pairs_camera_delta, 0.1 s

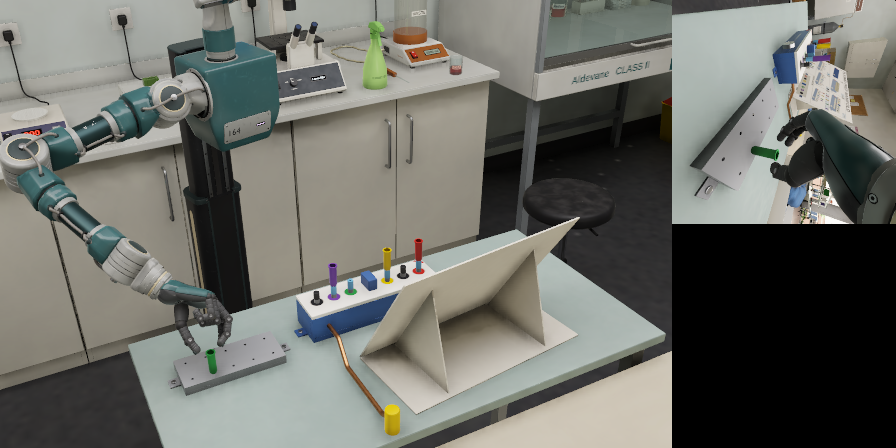R -249 232 1409, 33 92 -20, 90 -25 35, 34, tips 15 23 124, 24 72 126, 6 71 125, -10 40 66, -21 39 59. Base. Camera 968, -4 -87 -49

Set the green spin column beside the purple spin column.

position x=+1 y=-1 z=-1 grip=+1 thumb thumb_x=+0 thumb_y=+0 thumb_z=+0 ring ring_x=+0 ring_y=+0 ring_z=+0 little little_x=+0 little_y=+0 little_z=+0 | base forward=+0 left=+0 turn_left=+0.0
